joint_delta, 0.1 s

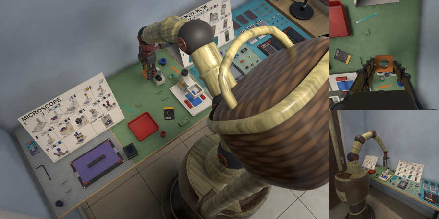R joints 15 28 28 81 0 42 -91, 645 -160 942, 2 0 -100, 97 -24 2, 55. Torso joints 277. Base. Camera 42 404 2092, 29 -35 -89, -73 -68 3

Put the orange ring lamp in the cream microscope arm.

R510423525583498477488491 B500500500
